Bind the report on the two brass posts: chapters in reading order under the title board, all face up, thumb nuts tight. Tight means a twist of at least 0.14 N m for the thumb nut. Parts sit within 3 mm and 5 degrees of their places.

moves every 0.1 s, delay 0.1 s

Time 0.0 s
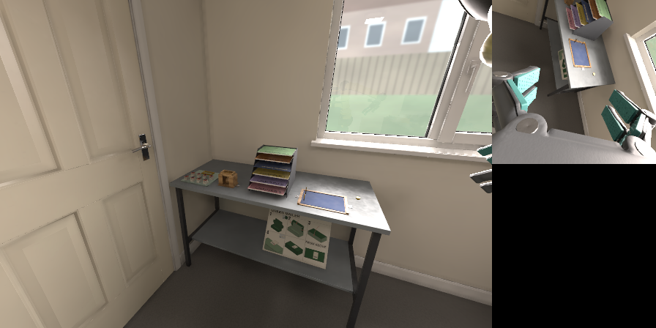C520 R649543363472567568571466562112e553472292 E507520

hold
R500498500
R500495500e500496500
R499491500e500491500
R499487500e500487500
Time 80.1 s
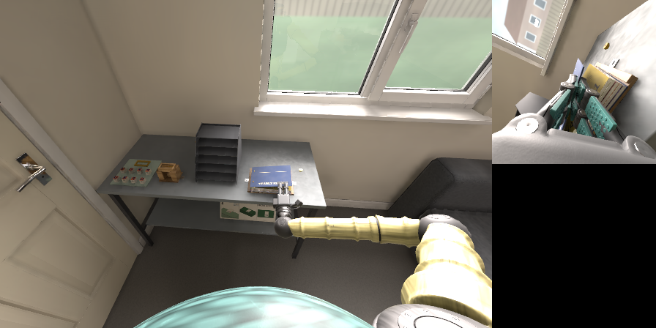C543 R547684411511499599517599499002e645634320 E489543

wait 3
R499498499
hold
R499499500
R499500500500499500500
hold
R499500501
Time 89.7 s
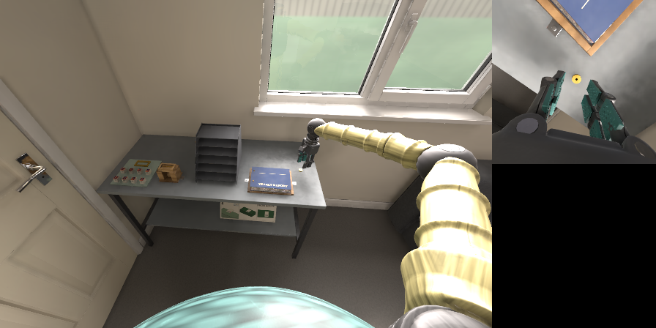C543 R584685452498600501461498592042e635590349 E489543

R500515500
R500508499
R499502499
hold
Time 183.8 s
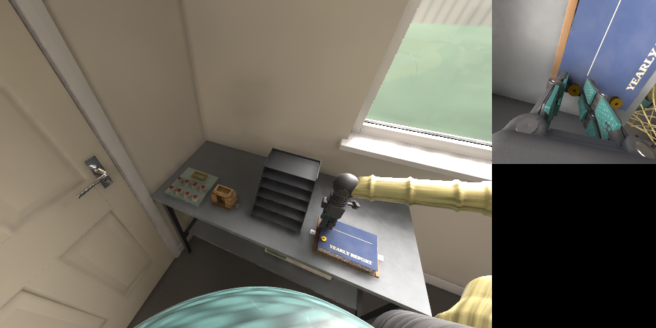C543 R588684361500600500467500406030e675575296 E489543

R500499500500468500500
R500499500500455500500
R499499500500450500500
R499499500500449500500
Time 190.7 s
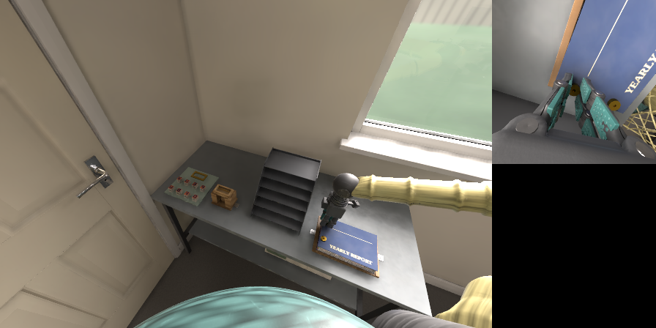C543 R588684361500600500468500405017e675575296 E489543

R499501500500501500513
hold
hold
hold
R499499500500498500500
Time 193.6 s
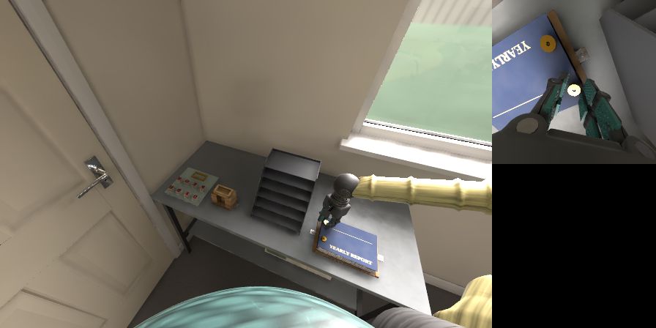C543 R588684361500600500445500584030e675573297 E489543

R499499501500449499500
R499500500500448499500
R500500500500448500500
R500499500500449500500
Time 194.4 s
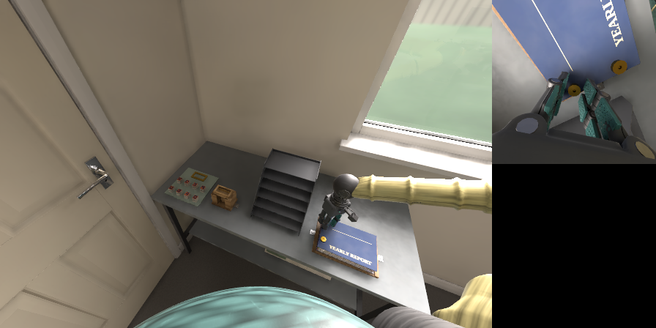C543 R588685361500600500408500461030e674572298 E489543

hold
R500499500500501500470
hold
hold
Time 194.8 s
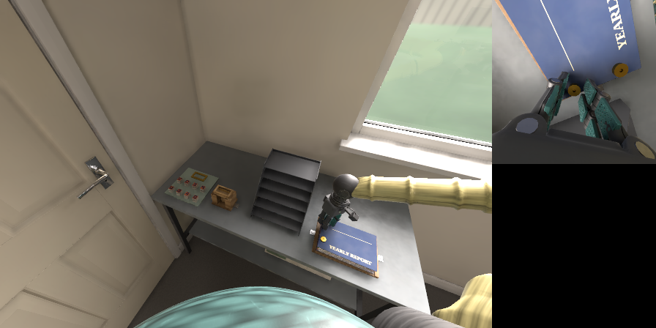C543 R588685361500600500408500461019e674572298 E489543

R499500500
hold
R499500500500505500500
R499501500500513500500
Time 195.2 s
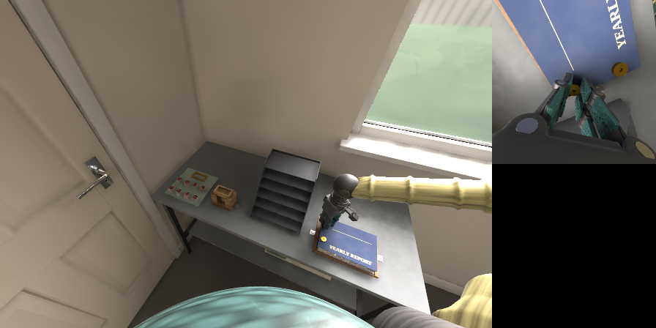C543 R588685361500600500407500464017e674572298 E489543

R499501500500528500500
R499501500500542500500
R499501500500550500500
R499501500500552500500
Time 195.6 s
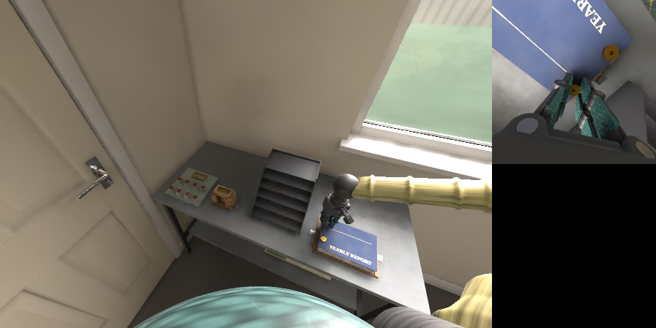C543 R588685361500600500400500508016e674572298 E489543

R499501500500552500500e501506498
R499501500500552500500
R499501500500553500500
R499501500500553500500
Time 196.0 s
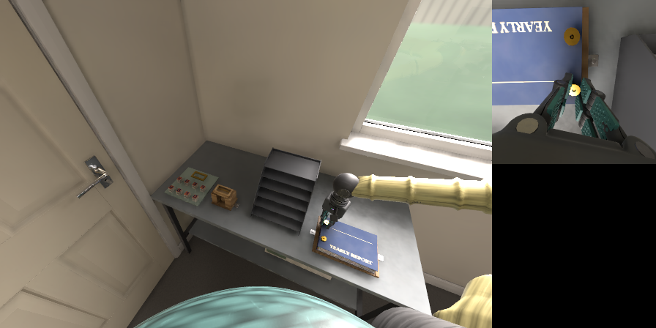C543 R588684361500600500442500581017e674573297 E489543

R499501500500553500500
R499501500501553500500
R499501500501553500500
R499501500500554500500
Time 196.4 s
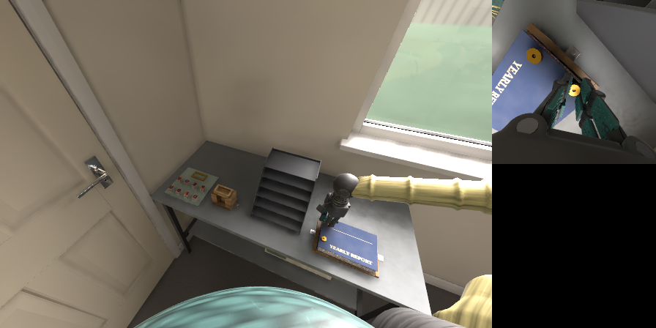C543 R588684361501600500505500600017e674573297 E489543

R499501500500554501500
R499501500500553501500
R499501499500554500500
R499501500500554500500
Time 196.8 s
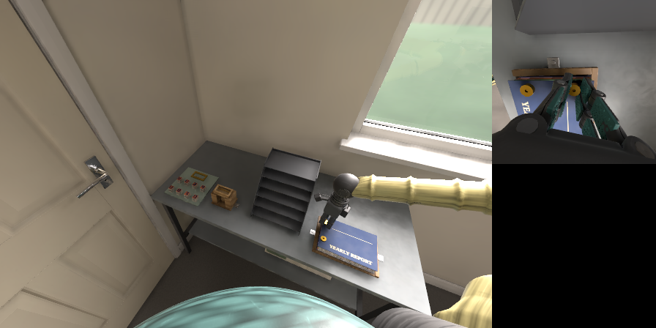C543 R588684361500600500580500560017e674573297 E489543

R499501500500554500500
R499501500500554500500
R499501500500554500500
R499501500500554500500
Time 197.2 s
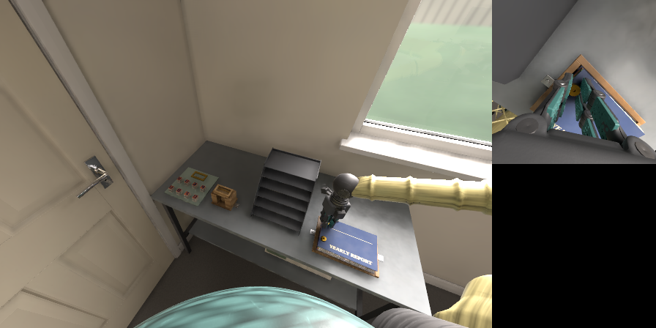C543 R588684361500600500599500487017e674574297 E489543

R499501500500554500500
R499501500500555500500
R499501500500555500500e502504498
R499501500500554500500
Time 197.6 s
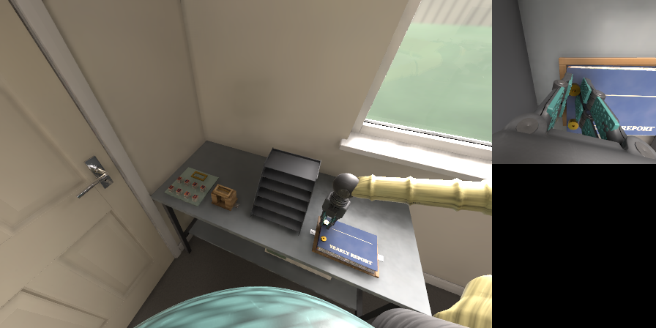C543 R588684361500600500563500422017e675574297 E489543

R499501500500540500500
R499501500500520500500
hold
hold
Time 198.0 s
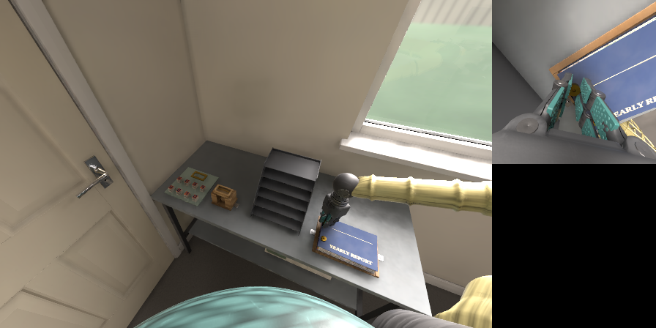C543 R588684361500600500531500405017e675575296 E489543

R499501500500514500500
R499501500500526500500
R499501500500520500500
hold
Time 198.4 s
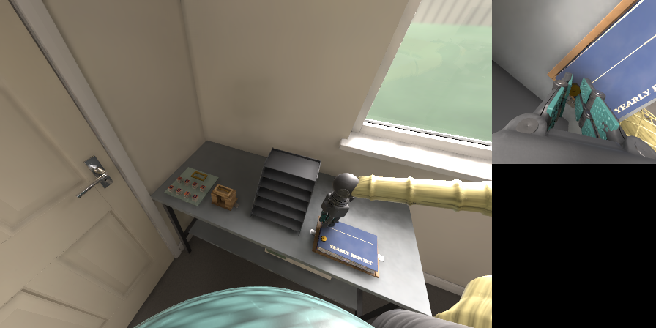C543 R588684361500600500508500400017e675575297 E489543

R499500500501503500500
hold
hold
R499500500500501500519
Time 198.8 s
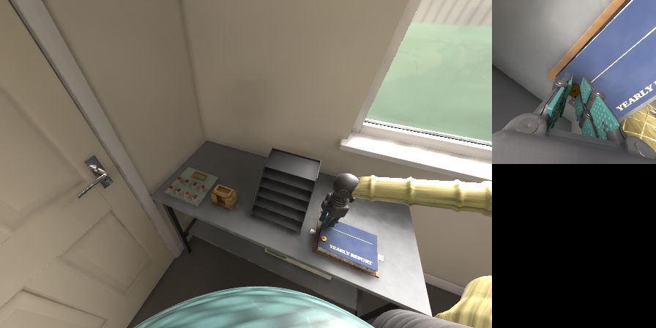C543 R588684361500600500506500400017e675575296 E489543

hold
hold
hold
R499499500500499500500
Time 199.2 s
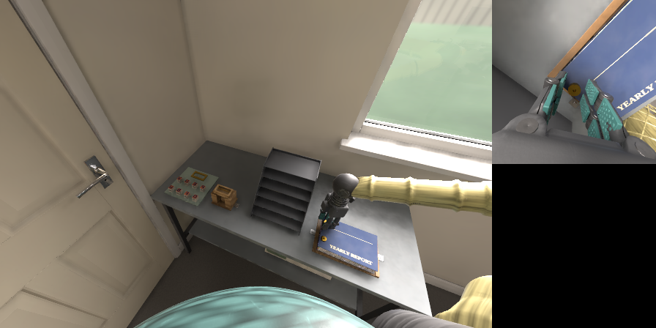C543 R588684361500600500505500400036e675575296 E489543

R499493500500492500500
R499486498500485500500
R497485491500482500500
R493489485500481500500
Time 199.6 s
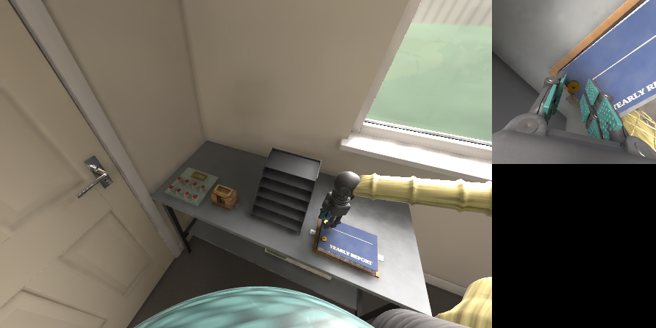C543 R587680359500600500524500403036e676575293 E489543

R490493478500481500500
R488497474500481500500
R488500473500481500500
R489502475499481500500
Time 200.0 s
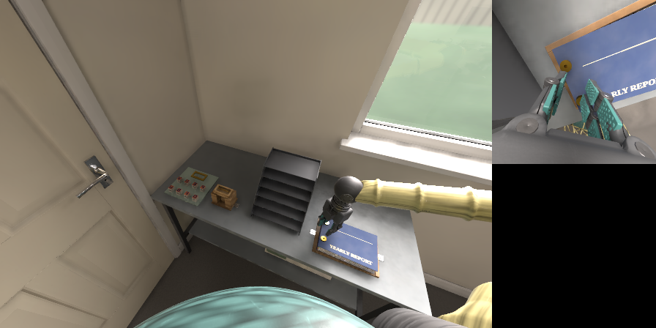C543 R583678349500600501551501414036e677577289 E489543

R491505480499480500500
R494508487500481500500
R497509493500483500500
R498509497500485500500
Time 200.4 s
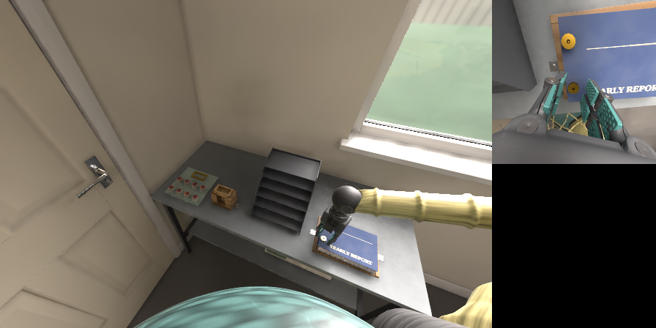C543 R580681343500600500573500431036e677577290 E489543

R499508499500490500500
R500506500500494500500
R500503500
hold
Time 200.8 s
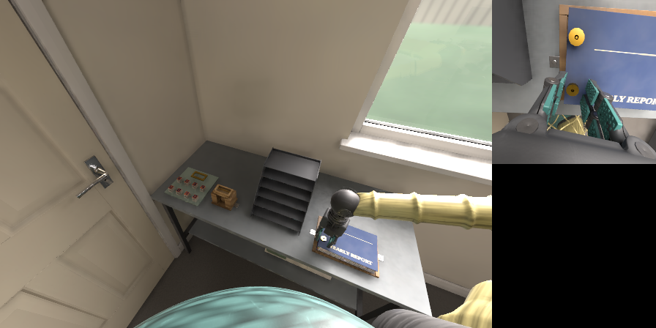C543 R580684343500600500580500440036e677577291 E489543

hold
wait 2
R498499501500500500464
hold
R498499501
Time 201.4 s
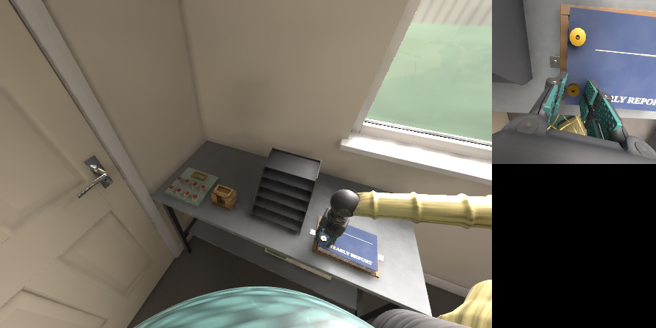C543 R580684343500600500580500440018e676576292 E489543

R499499500500501500500
R499499500500508500500
R499500500500517500500
R499500501500528500500
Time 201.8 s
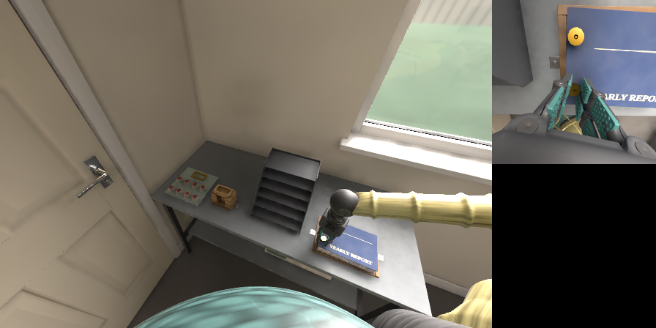C543 R579684343500600500572500431017e676576292 E489543

R500500501500538500500
R500500501500545500500
R500500501500543500500
R500500501501527500500
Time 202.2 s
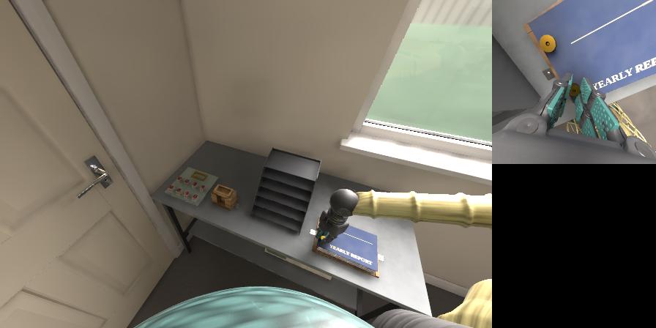C543 R579684343500600499523499403018e676576293 E489543

hold
hold
hold
R499500501500500500532
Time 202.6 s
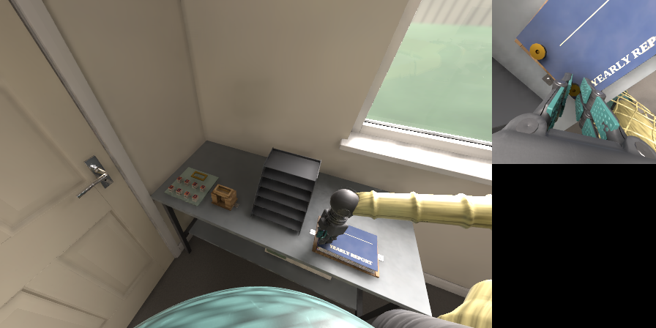C543 R579684343500600500514500401017e677577292 E489543

hold
hold
hold
R500499499
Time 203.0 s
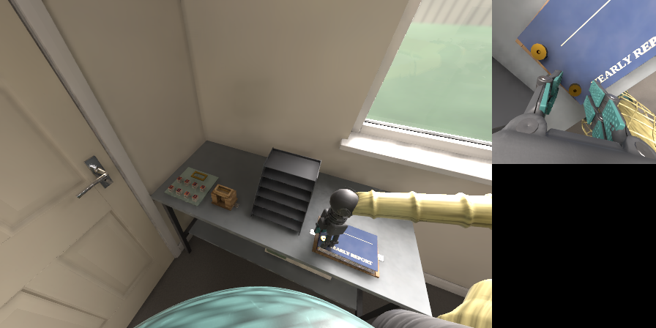C543 R579684343500600500514500401050e676576292 E489543

hold
R500494500
R500485500
R502472501
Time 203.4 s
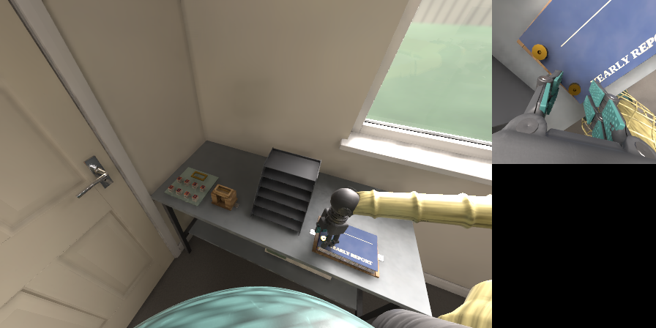C543 R580682343500600500514500401050e677577291 E489543

R506460504
R512454509
R519454514e508507473
R525460518e505506478
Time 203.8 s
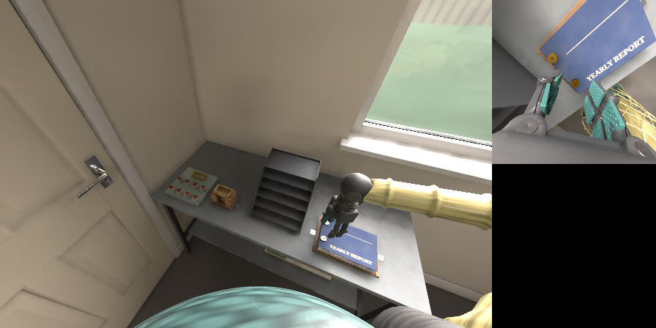C543 R585663347499600500514501401050e681581278 E489543

R530468521e504505481
R529478520
R523486517
R514493511
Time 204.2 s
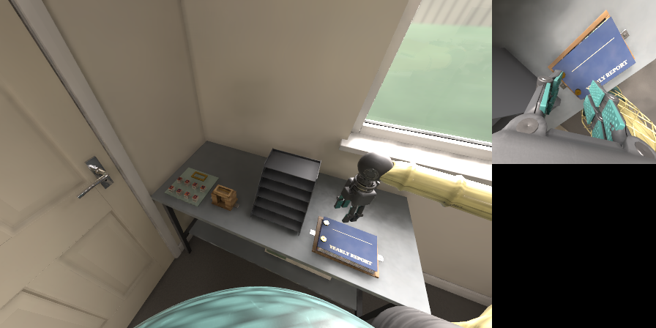C543 R596653355499600500514500401050e682583271 E489543

R506497504
R501499501
hold
hold
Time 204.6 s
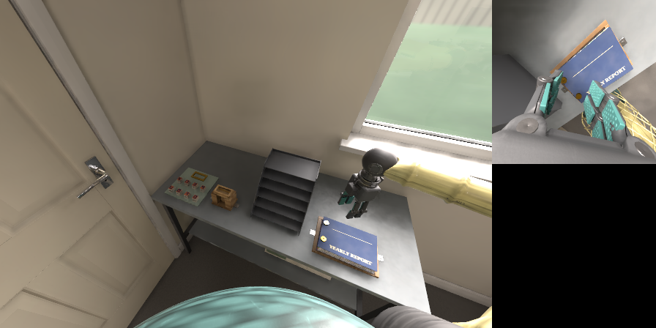C543 R598652356500600500514500401050e682583271 E489543

hold
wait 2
R498500500
hold
hold
